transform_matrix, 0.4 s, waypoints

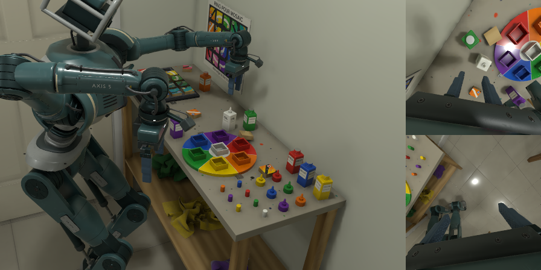R 361 -411 301, 0 0 -100, 0 -100 0, 110. L 505 332 165, -1 0 -100, -46 -89 0, 40. Base. Camera 566 -1245 923, -9 84 -53, 99 15 7
right matrix: 1.000 0.000 0.000 0.361 0.000 -1.000 0.000 -0.411 0.000 0.000 -1.000 0.301; gripper: 0.110
left matrix: 0.886 -0.463 -0.007 0.505 -0.463 -0.886 0.003 0.332 -0.007 0.001 -1.000 0.165; gripper: 0.040
base: 0.000 0.000 0.000

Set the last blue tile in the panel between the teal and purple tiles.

left matrix: 0.605 -0.766 -0.218 0.540 -0.752 -0.640 0.159 0.284 -0.261 0.067 -0.963 0.172; gripper: 0.064
